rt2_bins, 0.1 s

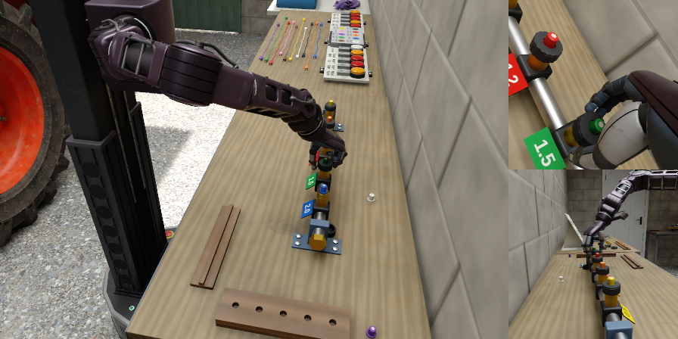R 543 -136 950, -1 0 -100, 88 47 -1, 39, tips 13 13 105, 20 65 105, 6 65 106, -8 34 55, -18 33 50. Base. Camera 512 -911 1495, -15 79 -60, 98 19 0

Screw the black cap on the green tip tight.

0 128 128 128 128 128 149 131 128 128 128 128 128 128 128 128 128 128 128 128 128 128 128 128 128 128
